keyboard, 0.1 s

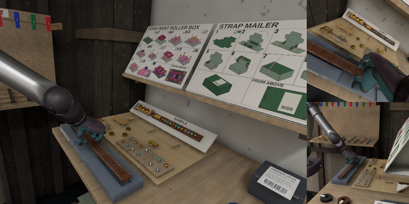R -209 370 597, -11 99 12, 76 0 65, 15, tips 18 26 107, 18 66 108, 6 45 63, -10 43 56, -22 42 51. Base. Camera 402, 2 30 95, 100 -8 0

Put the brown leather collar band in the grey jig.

> f3 s1 x15
